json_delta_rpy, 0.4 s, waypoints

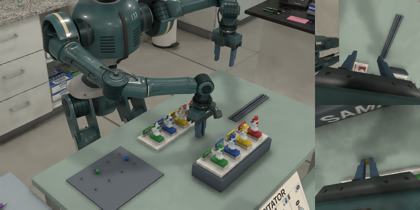R 485 107 16, 0 1 -100, 19 -98 -1, 12. L 340 344 187, 0 -1 -100, 98 19 0, 60. Base. Camera 1382 -754 946, -67 50 -55, 59 81 1

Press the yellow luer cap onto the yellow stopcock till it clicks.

{"right": {"position": {"x": -3.2, "y": -0.4, "z": 13.5}, "rotation": {"roll": -0.2, "pitch": 0.1, "yaw": 0.0}, "grip": 0.06}, "left": {"position": {"x": 0.0, "y": 0.1, "z": -0.1}}, "base": {"forward": -0.2, "left": 0.1, "turn_left": 0.0}}
